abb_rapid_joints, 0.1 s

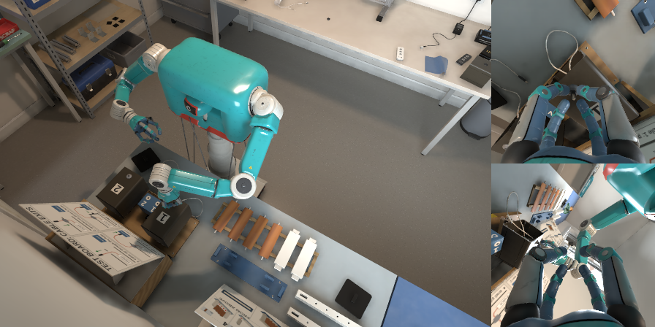R joints 2 48 -15 135 110 -48 -44, 291 -121 289, 10 99 -13, 18 11 98, 30, tips 0 -21 123, 22 0 123, 0 22 123, -21 0 123. L joints 65 26 -52 89 68 -105 -24, 466 89 195, -1 1 -100, 1 100 1, 20, tips 0 16 123, 17 0 123, 0 -17 123, -17 0 123. Torso joints 469. Base. Camera 773 596 1337, -46 -26 -85, -51 86 2
T_ROB_R: MoveAbsJ [1.8,48.5,-15.1,135.4,109.6,-47.7,-44.5], vmax, fine, tool0;
T_ROB_R: g_MoveTo 29.8;
T_ROB_R: Set_thumb [0.0,-21.4,123.0];
T_ROB_R: Set_index [21.8,0.0,123.0];
T_ROB_R: Set_middle [0.0,21.8,123.1];
T_ROB_R: Set_ring [-21.4,0.0,123.5];
T_ROB_L: MoveAbsJ [65.0,25.5,-51.6,88.8,67.5,-105.1,-24.2], vmax, fine, tool0;
T_ROB_L: g_MoveTo 19.8;
T_ROB_L: Set_thumb [0.0,16.5,123.4];
T_ROB_L: Set_index [16.6,0.0,123.2];
T_ROB_L: Set_middle [0.0,-16.7,123.1];
T_ROB_L: Set_ring [-16.7,0.0,123.3];
Set_torso [468.8];
Set_base [0.0,0.0,0.0];

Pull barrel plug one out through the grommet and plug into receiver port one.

T_ROB_R: g_MoveTo 29.7;
T_ROB_R: Set_index [21.9,0.0,123.0];
T_ROB_R: Set_middle [0.0,22.3,123.2];
T_ROB_R: Set_ring [-21.2,0.0,123.5];
T_ROB_L: MoveAbsJ [65.2,26.1,-53.8,88.6,68.2,-102.9,-24.0], vmax, fine, tool0;
T_ROB_L: g_MoveTo 20.0;
T_ROB_L: Set_thumb [0.0,16.4,123.4];
T_ROB_L: Set_index [17.0,0.0,123.3];
T_ROB_L: Set_middle [0.0,-17.2,123.5];
T_ROB_L: Set_ring [-16.6,0.0,123.3];
